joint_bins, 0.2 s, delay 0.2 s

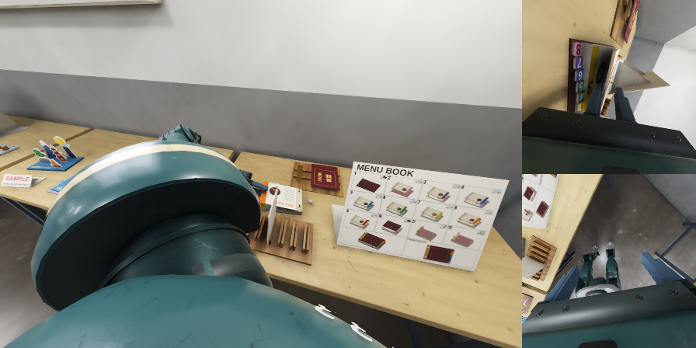R joints 139 43 -108 106 -52 97 -121, 375 -182 457, 0 0 -100, 0 -100 0, 110. L joints 36 77 -104 56 39 72 -57, 365 524 54, 73 -61 -29, 22 -18 96, 21. Torso joints 484. Base. Head 59 40. Camera 73 73 602, 40 65 -64, 86 -52 0

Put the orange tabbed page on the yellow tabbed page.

128 128 128 128 128 128 128 255 139 140 129 143 99 103 147 68 128 128 128 128 128 128
